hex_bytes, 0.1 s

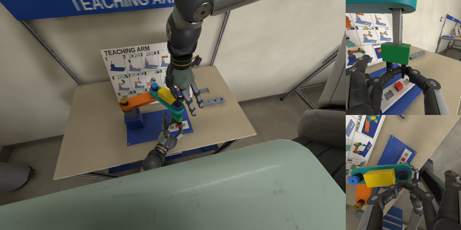R 20 368 298, -2 100 -1, 75 1 -66, 0, tips 0 -9 144, 23 91 138, 0 5 146, -23 91 138. L 26 563 279, 48 12 87, 87 4 -49, 3, tips 0 12 145, 23 -78 145, 0 -9 146, -23 -83 143. Base. Camera 1487, 0 86 51, 100 0 0

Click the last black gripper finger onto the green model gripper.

800800800800800800FFF8008008008008008008008008008008008008097FC803800800800FFF800800800800800800800800800800800800800800800
